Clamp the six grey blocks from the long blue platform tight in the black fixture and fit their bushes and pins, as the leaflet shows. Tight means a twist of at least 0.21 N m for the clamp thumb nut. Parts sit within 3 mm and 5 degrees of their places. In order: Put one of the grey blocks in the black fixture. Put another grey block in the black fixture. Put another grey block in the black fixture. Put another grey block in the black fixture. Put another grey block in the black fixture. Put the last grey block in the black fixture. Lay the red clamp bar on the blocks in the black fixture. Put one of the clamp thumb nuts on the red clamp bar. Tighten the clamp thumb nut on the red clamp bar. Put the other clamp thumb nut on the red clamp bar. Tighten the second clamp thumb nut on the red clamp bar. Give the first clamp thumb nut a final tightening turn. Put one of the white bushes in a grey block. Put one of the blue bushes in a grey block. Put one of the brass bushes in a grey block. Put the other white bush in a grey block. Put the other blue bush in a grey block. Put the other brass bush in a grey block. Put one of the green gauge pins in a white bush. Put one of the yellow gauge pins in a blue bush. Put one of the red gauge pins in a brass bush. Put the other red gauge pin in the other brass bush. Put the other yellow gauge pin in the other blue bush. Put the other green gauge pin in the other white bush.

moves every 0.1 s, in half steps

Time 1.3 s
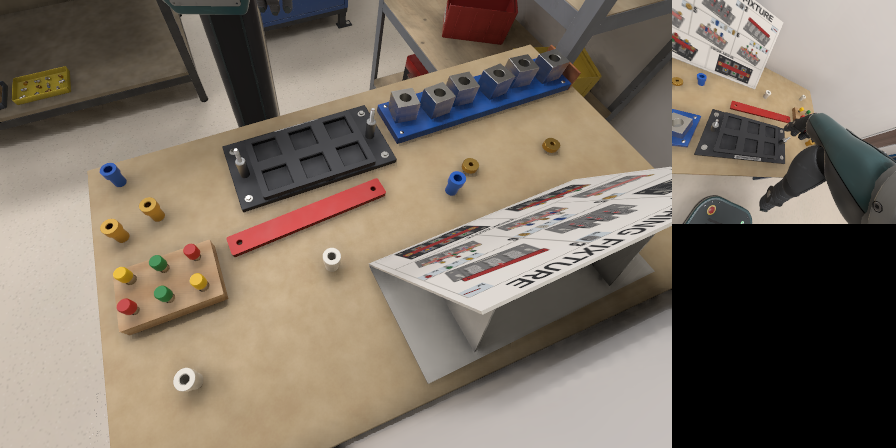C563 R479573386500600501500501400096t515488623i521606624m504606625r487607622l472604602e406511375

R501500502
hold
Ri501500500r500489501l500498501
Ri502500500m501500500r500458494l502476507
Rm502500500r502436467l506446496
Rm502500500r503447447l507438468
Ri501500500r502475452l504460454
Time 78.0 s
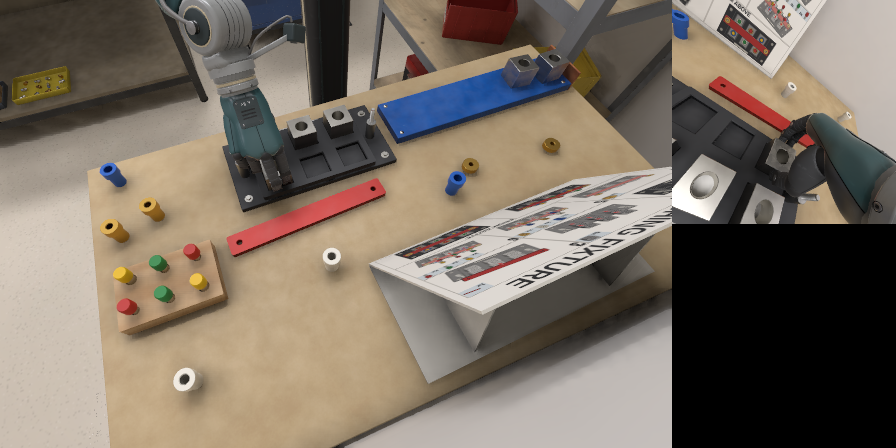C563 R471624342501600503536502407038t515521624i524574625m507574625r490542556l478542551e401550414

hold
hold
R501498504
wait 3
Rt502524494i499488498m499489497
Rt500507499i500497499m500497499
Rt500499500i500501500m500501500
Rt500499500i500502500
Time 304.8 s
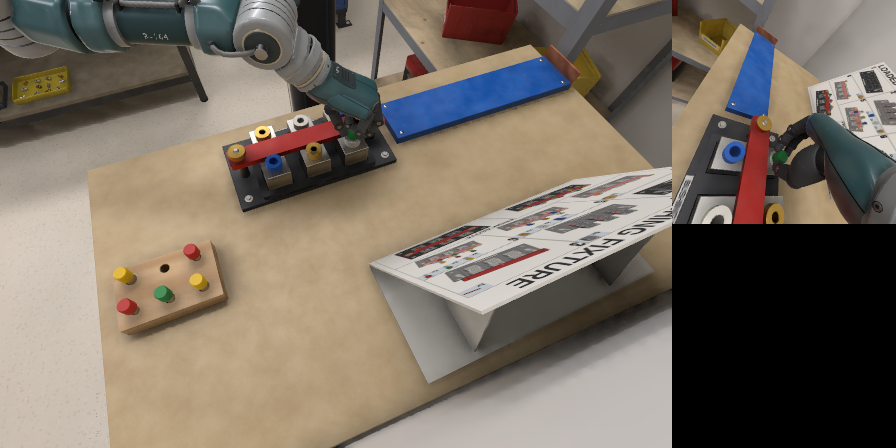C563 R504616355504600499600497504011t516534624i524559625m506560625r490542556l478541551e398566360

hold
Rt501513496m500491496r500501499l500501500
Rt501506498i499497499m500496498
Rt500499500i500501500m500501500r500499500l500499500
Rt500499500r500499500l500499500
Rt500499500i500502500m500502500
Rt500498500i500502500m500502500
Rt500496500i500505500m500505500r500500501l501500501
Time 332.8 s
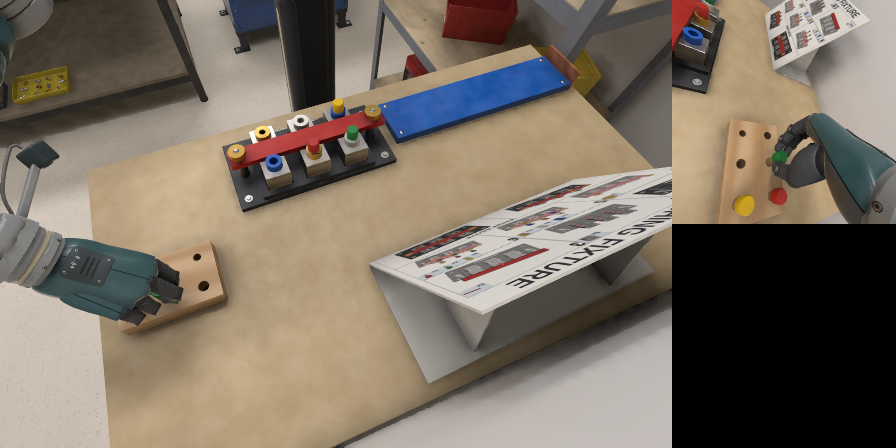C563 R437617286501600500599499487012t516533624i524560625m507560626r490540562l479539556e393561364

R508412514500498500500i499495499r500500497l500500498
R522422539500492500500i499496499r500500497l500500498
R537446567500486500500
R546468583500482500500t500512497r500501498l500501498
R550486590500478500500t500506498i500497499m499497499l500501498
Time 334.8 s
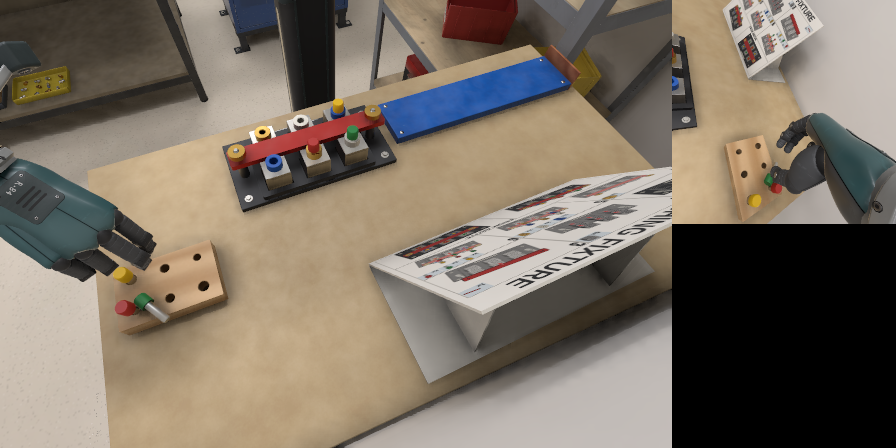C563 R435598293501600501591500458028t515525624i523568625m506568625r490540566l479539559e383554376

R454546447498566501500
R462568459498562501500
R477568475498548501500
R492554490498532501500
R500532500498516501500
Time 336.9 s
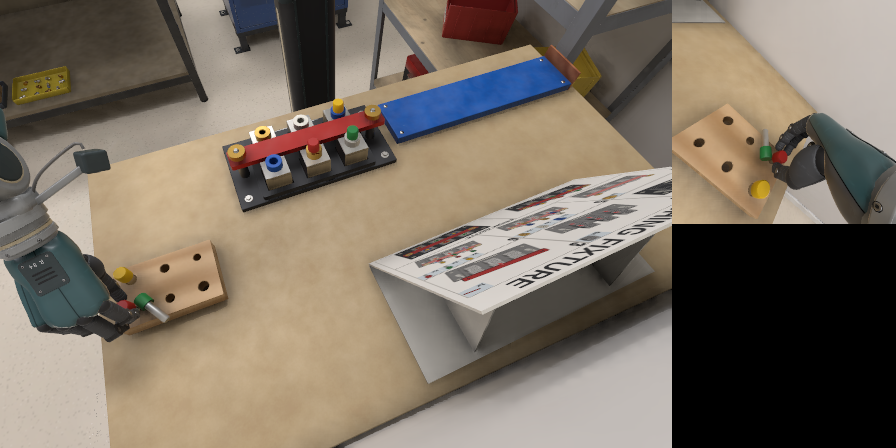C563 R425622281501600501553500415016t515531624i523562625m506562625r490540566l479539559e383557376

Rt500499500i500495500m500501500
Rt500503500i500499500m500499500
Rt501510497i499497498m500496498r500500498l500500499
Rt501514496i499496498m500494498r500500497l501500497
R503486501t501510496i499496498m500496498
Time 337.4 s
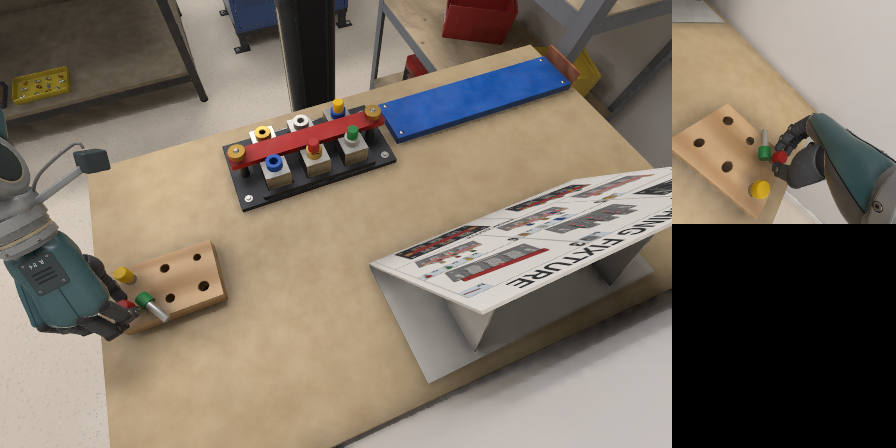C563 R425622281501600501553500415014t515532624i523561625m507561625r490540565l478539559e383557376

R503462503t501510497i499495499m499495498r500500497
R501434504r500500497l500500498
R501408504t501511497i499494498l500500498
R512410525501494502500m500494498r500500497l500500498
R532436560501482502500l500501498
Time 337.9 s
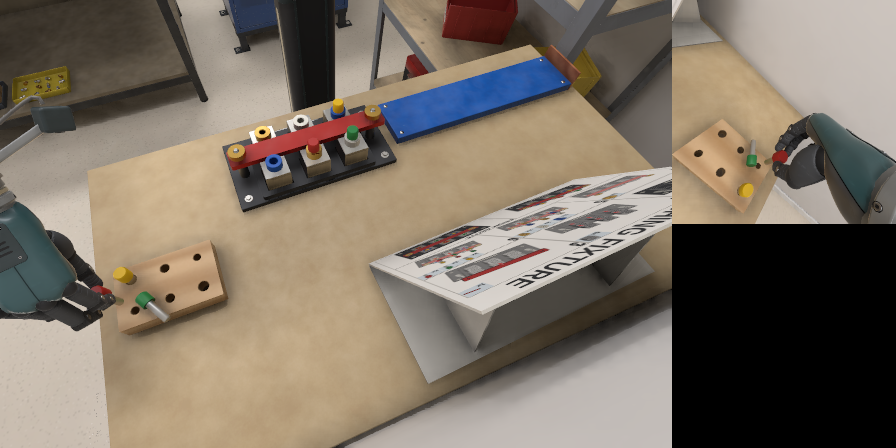C563 R426605282501600501555500416012t515533624i523561625m506561625r491540560l479539555e381553378

R545464588500470500500t501512497r499500497l500501498
R551486598500460500500t501514496i499493498m500493497l500501498
R554496599500456500500t501515495i499492498r500501498l500501498
R555500601502452499500m500492497
R555500601502448499500t501515495
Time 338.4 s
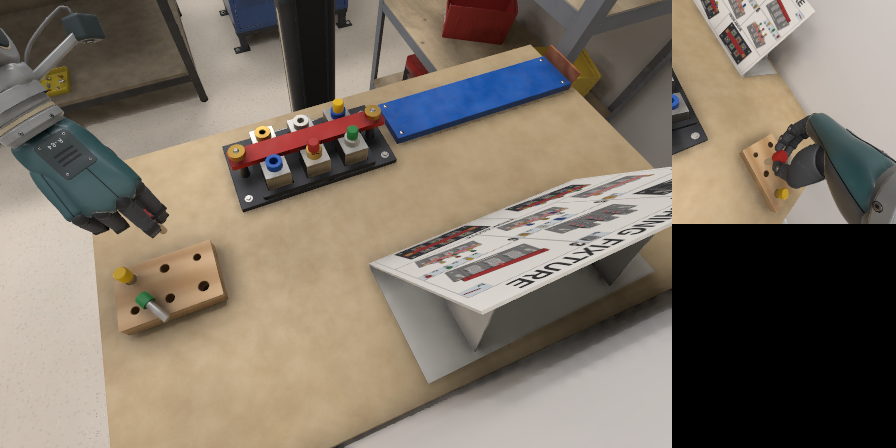C563 R437600305500600500578500437012t515534624i524561625m506561625r490541557l478541552e376546389

R555500601502448499500r499501499l500501499e490490523
R553502602502448499500e493496520
R555500601502446499500
R555500601502448499500r500502499
R555502601502450499500
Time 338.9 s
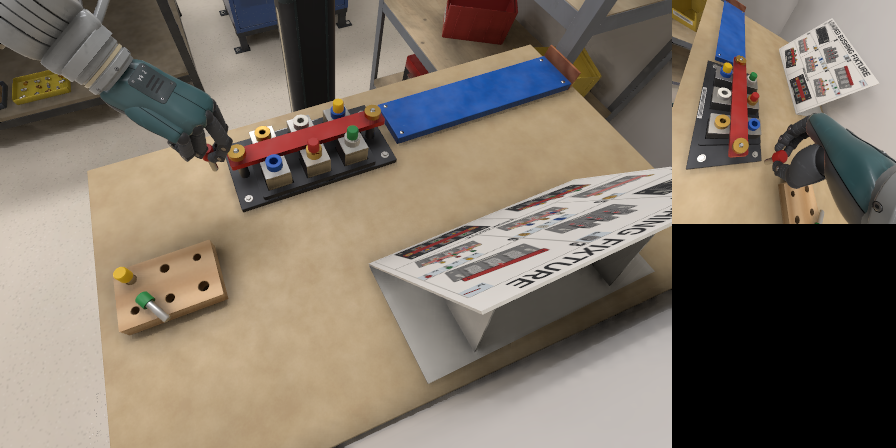C563 R452600334499600500599501486012t515534624i524560625m506561625r490542556l478542551e374544394

R555504601502454499500
R553508597499460498500
R545512581501468497500
R531518557502478499500
R517518532502488499500
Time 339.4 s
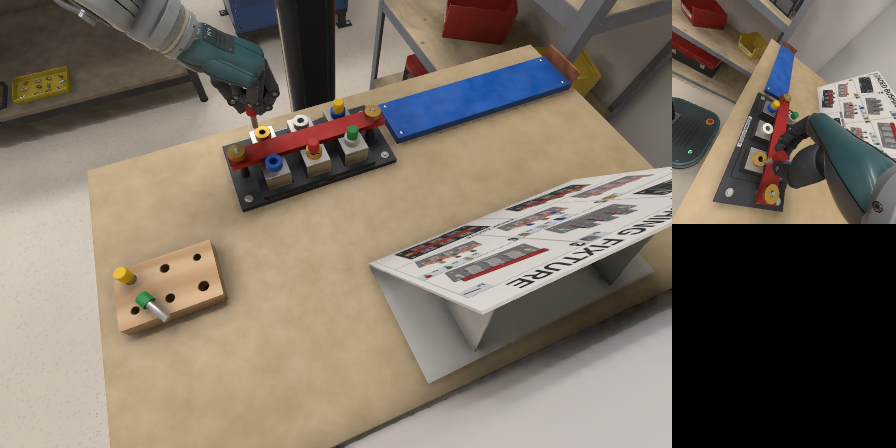C563 R464603356500600500598500519012t515534624i524560625m506561625r490543556l478542551e374545393

R508510514
hold
hold
R501502502493500494500
R498502501489500489500
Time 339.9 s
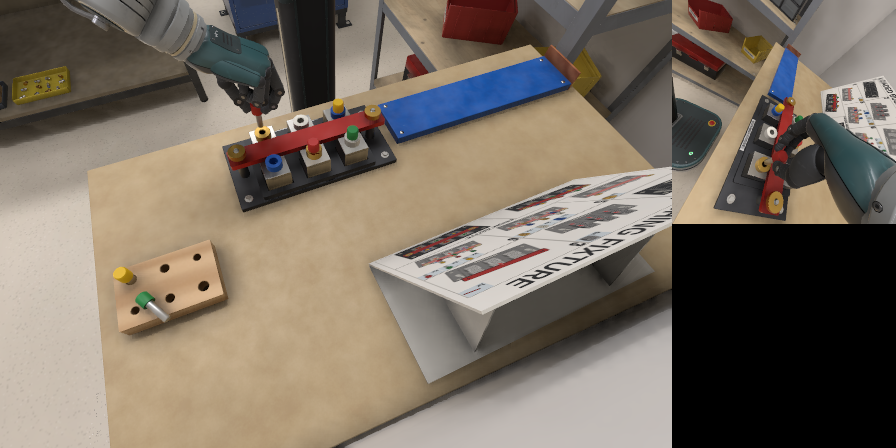C563 R465604358501600500598499521012t515534624i524560625m506561625r490543556l478542551e374544394

R499500503493500492500
R501500502
hold
hold
hold
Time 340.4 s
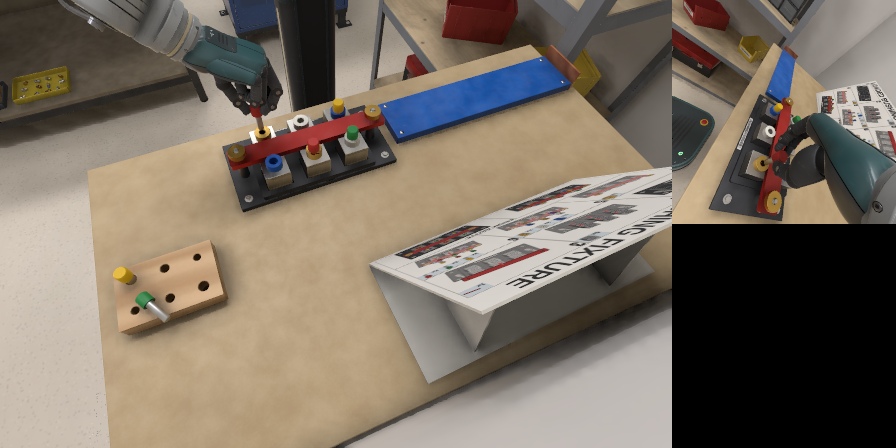C563 R465605357505600496598495521012t515534624i524560625m506561625r490543556l478542551e373543396

hold
R501502504
R501506504
R500510504499500498500
R501508504
R501506502500500500500
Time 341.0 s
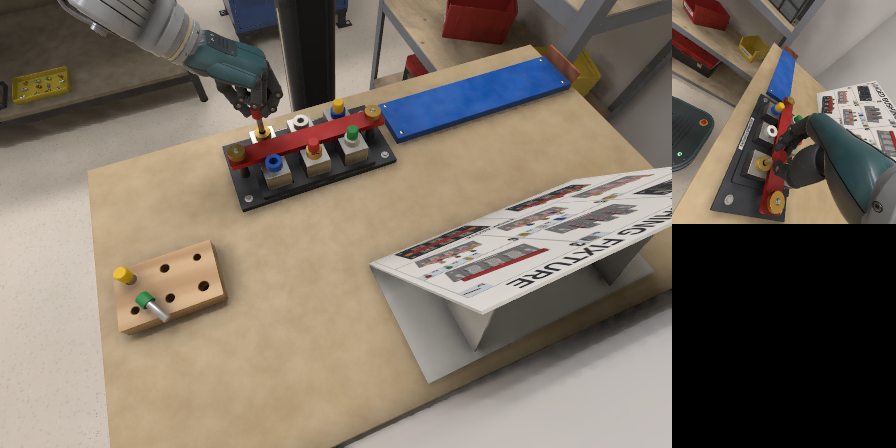C563 R464606358506600496598495521012t515534624i524560625m506561625r490543556l478542551e373543396

R503506501
R504506500
R504506500
R503506501
R501506504
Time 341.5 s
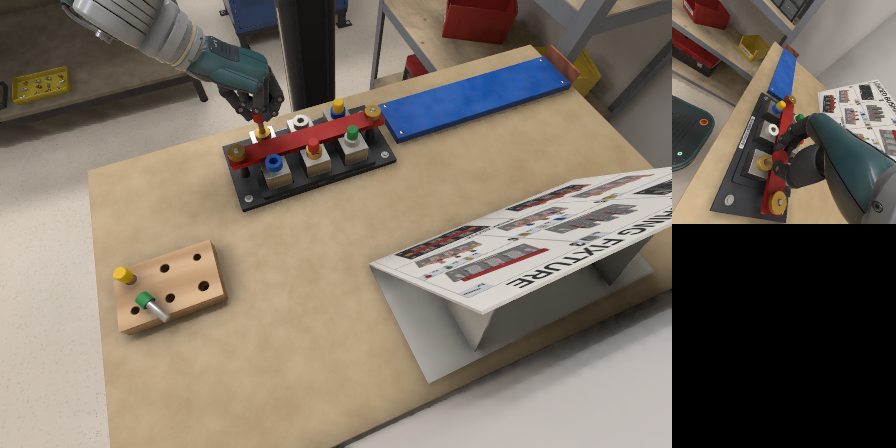C563 R465608358506600496598495521012t515534624i524560625m506561625r490543556l478542551e374543395

R501508504
R501510504
R501510502
R503510501
R503510501
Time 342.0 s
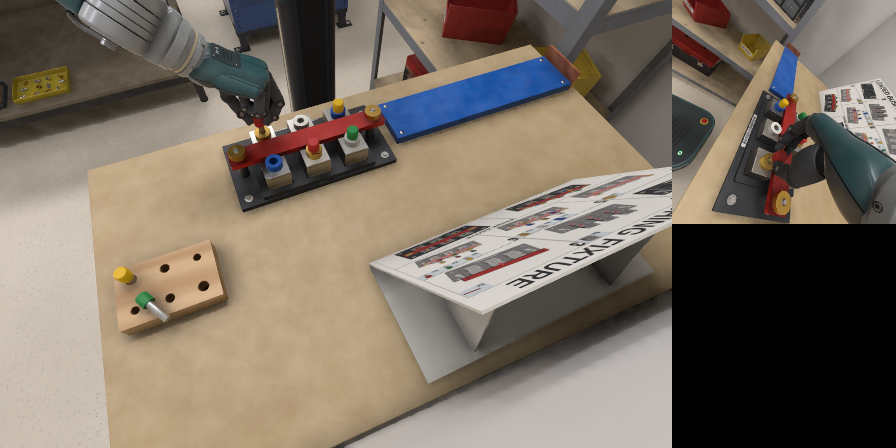C563 R465611358506600496598495521012t515534624i524560625m506561625r490543556l478542551e374544395

R501510504
R501508504
R503508501
R503510501
R501510502
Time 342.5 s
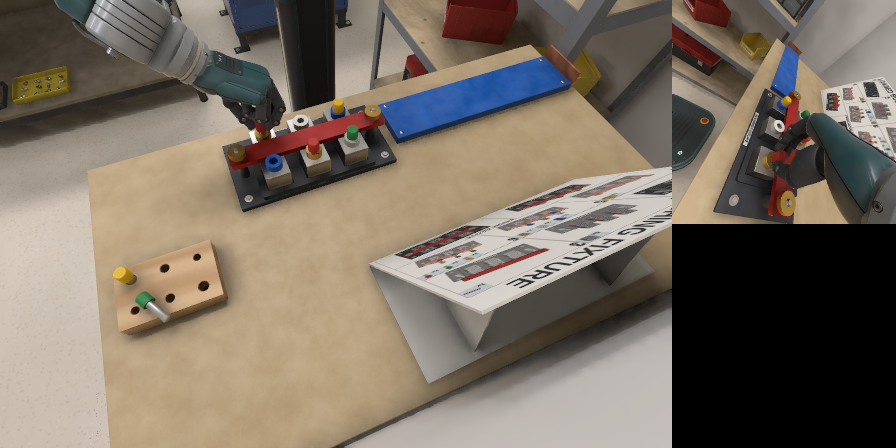C563 R465613358506600496598495521012t515534624i524560625m506561625r490543556l478542551e374544394

R501510504
R501510504
R503508503
R503506501
hold
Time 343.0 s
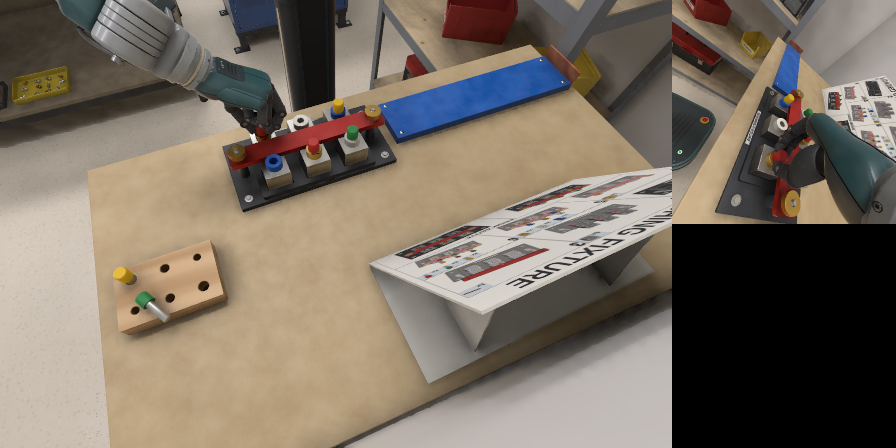C563 R465616358506600496598495521012t515534624i524560625m506561625r490543556l478542551e374545393

R501498502
hold
R503500503
R503500503
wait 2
Rt500507498i499496499m500496498
Rt499500500i500499500m500499500
Rt500499500i500501500m500501500
Rt500499500i500502500m500502500
Rt500498500i500503500m500503500
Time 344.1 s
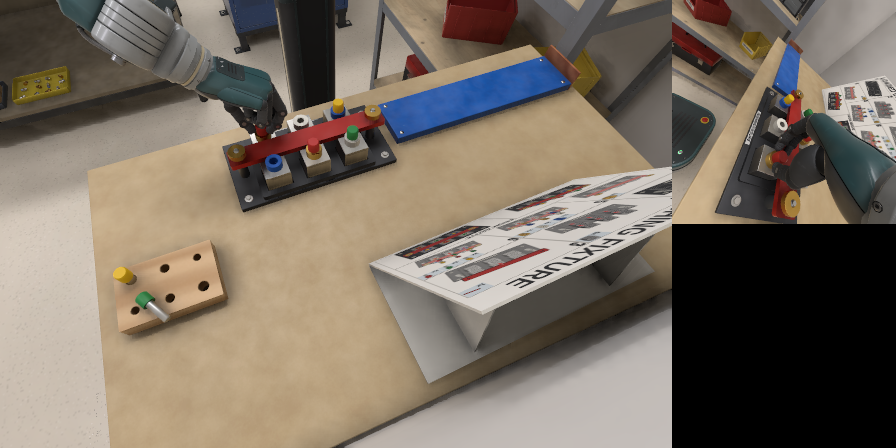C563 R465616358506600496598495521016t515531624i524562625m506563625r490543556l478542551e374545394

Rt500498500i500503500m500503500
Rt500494500i500506500m500505500r500498504l500498503
Rt500495500l500499503
Rr500498507l501498506
Rr500500504l501500504
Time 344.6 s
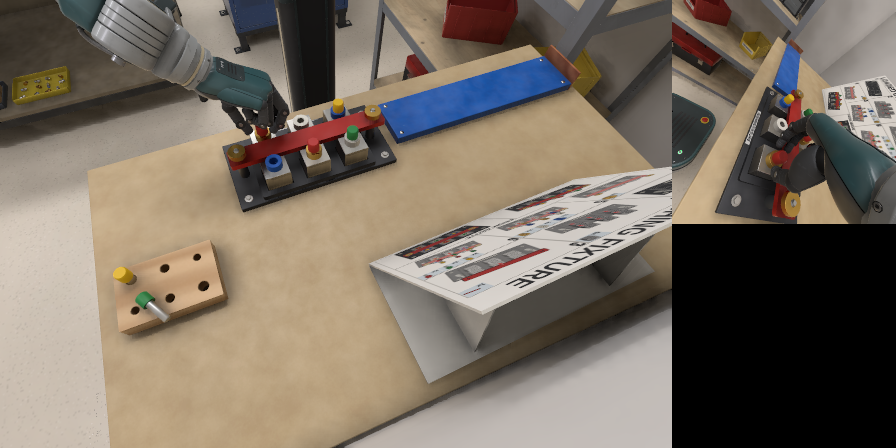C563 R465616358506600496598495521027t515526624i524568626m506568625r490541561l478540555e374545394

R501486502r500500504l500500503
R500466500r500500502l500500502
R489450483500502500500r500500502
R470442456501506502500r500500502
R454452432501510502500l500500501
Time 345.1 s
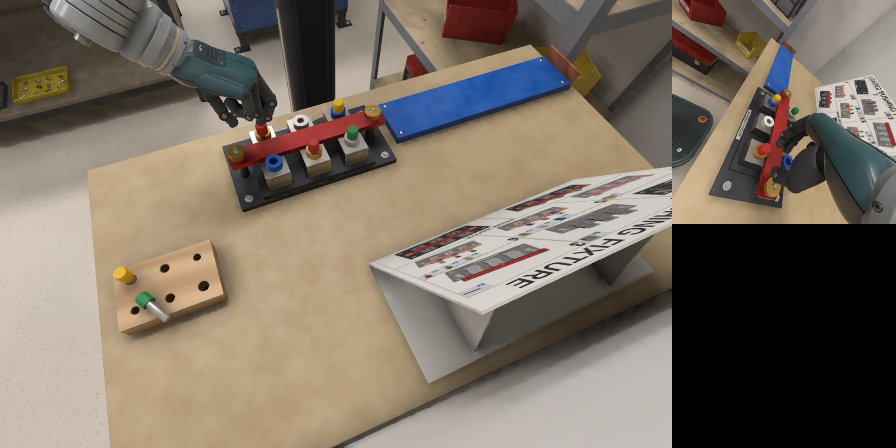C563 R460605351506600496598495518028t515525624i524569626m506568625r490541565l478540558e374543396

R444474419503512501500r500499501
R441490411503512503500r500499501
R441496411501514504500l501499501
R441498411501514504500
R440500412501514504500
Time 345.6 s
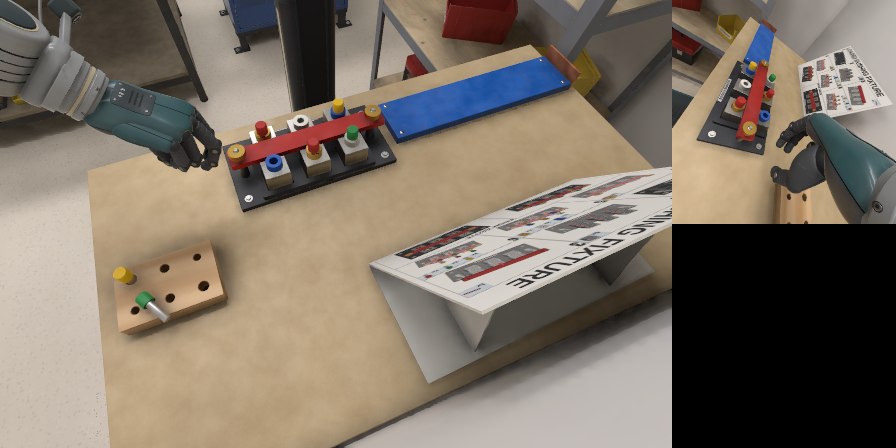C563 R444603327504600498600496506028t515525624i524569626m506568625r490540566l479539560e375546392

R440500412501516504500
R440498414501516504500
R440500414501514502500
R440504412499514503500
R444520419501512504500
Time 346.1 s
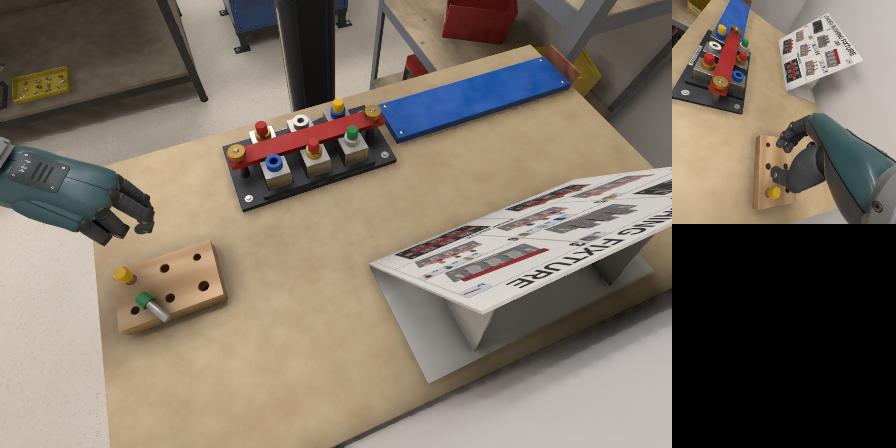C563 R427604302502600499600498492028t515525624i524569626m506568625r490540566l479539560e380552380

R453540428501510504500
R466552447499508503500
R482550475499506503500
R493536494499504503500
hold
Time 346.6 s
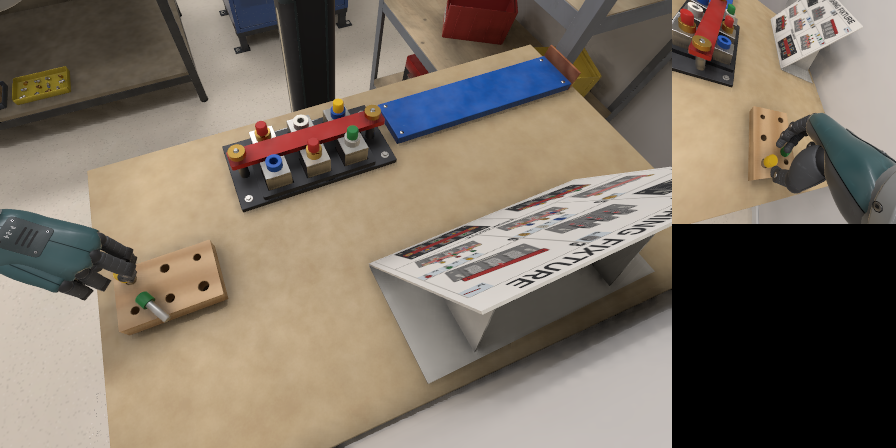C563 R421615292501600500599499486028t515525624i524569626m506568625r490540566l479539560e386559372

hold
hold
hold
R501506504
R502516506
R501526504e504502494
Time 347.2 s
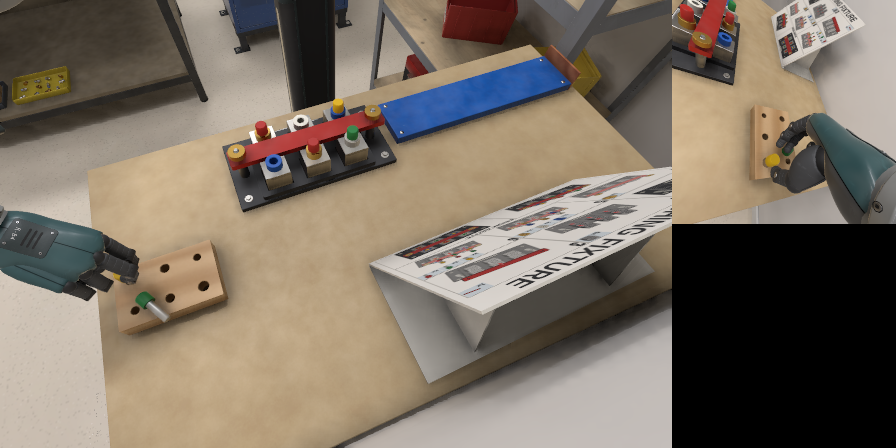C563 R421617292501600500599499486028t515525624i524569626m506568625r490540566l479539560e386559372

R501532504
R501520502
hold
R501498504
hold
Rt500503500i500497500m500497500
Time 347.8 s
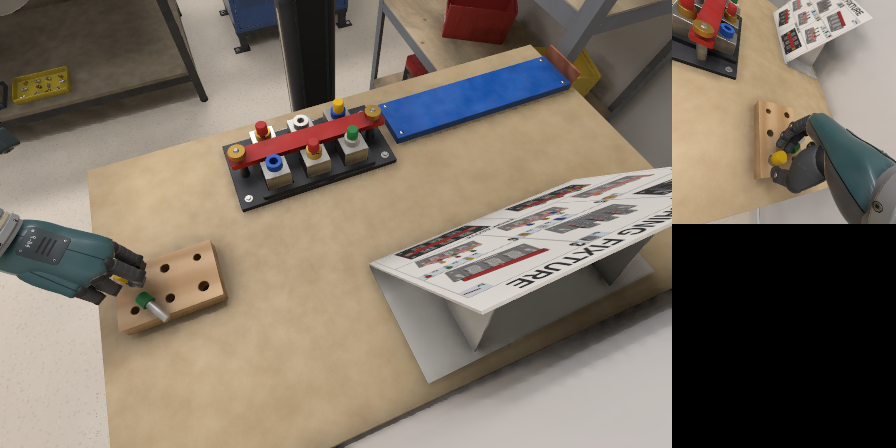C563 R421622292501600500599499486028t515525624i524569626m506568625r490540566l479539560e386559372

Rt500505500i500494500m500495500
Rm500495500
Rt500504500i500494500m500495500
Rt500504500i500494500m500495500
Rt500504500i500494500m500495500
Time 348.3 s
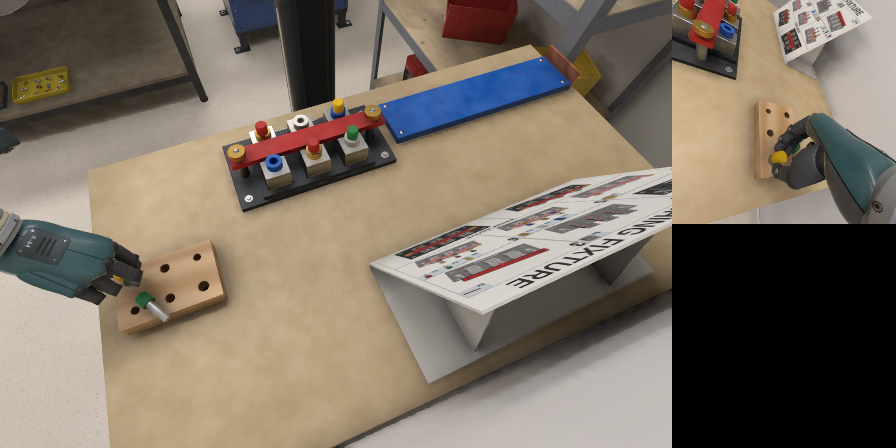C563 R421622292501600500599499486015t515531625i524561626m506561626r490540566l479539560e386559372

Rt500501500i499498500m500499500
Rt501507497i499497498m500497498r500500499l500500499
Rt502514495i498494497m499495497r500500497l500500497
Rt502518494i499492497m499493497l501500497
R501494504m499493497r500500497
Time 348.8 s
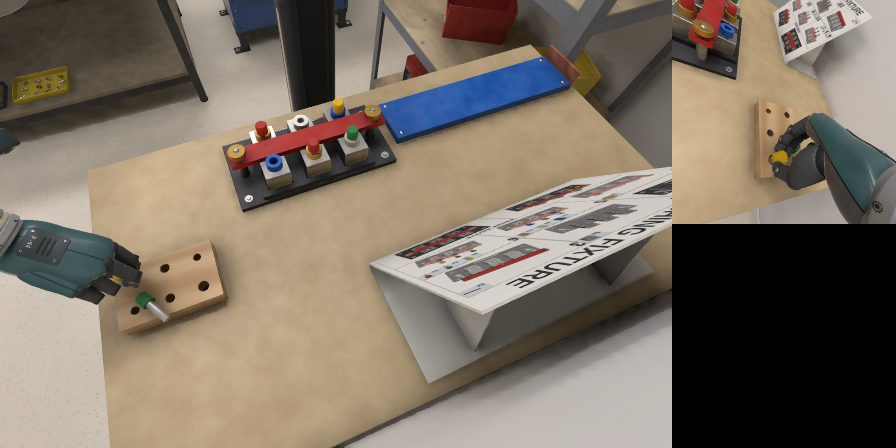C563 R420622292501600500599499486012t515533624i524560625m506560625r490540563l479539557e386559372

R501476504i499491497m500493497r500500497l501501498
R501454504t501515496i498491497l500500498
R504428505r500500497l500500498
R511414511r500500497l500500498
R535430534
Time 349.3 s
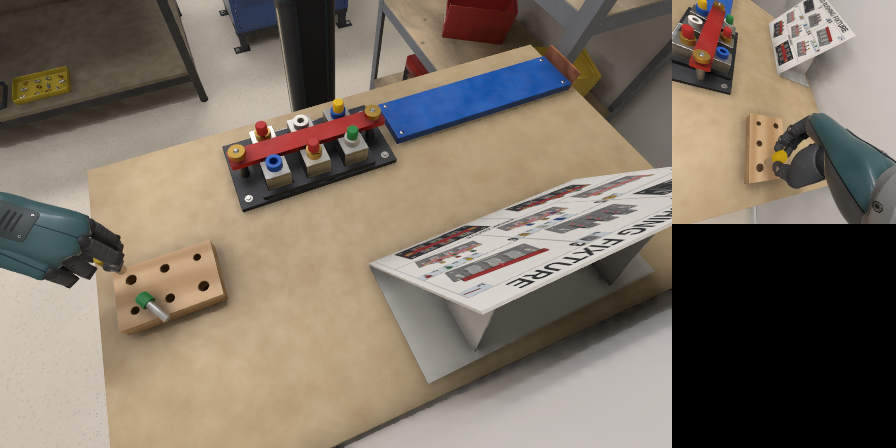C563 R422606294501600500599499486012t515533624i524560625m506560625r490540559l479540554e385556373

R559458558t501512496i498492497m500494497r500501497l500501498
R573478572t501509497i498493498m500495498l500501498
R574490574t501511496m500494497
R574498574t501514495i498492497r500501499l500501499
R576500573t501516495i498491497m500493497l500501499
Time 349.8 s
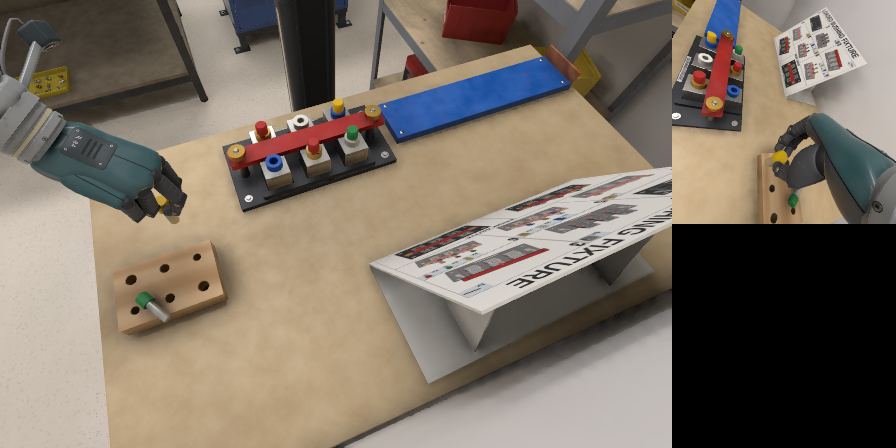C563 R441602313500600500599500486012t515533624i524560625m506560625r490541557l478541552e378551383

R577500575r499501499
R577500575r499501499
R576498573
R574500574
R573502572
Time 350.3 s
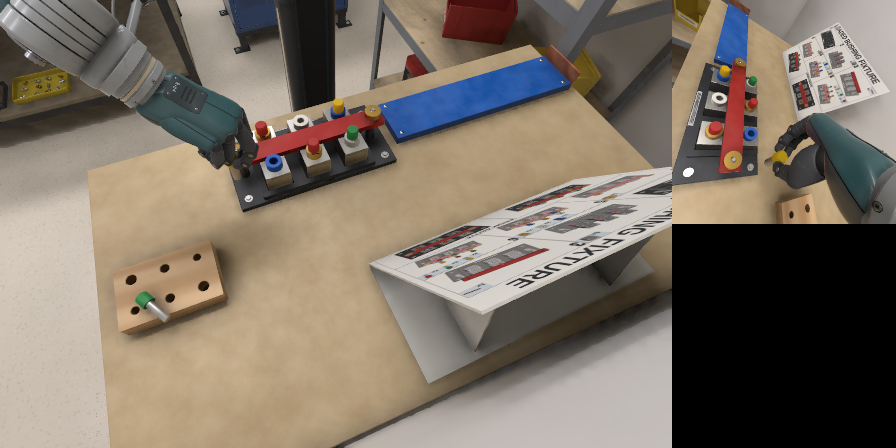C563 R461603333500600500599500486012t515533624i524560625m506560625r490542556l478542551e377548387

R569502567
R555504552
R535508535
R516506519
hold
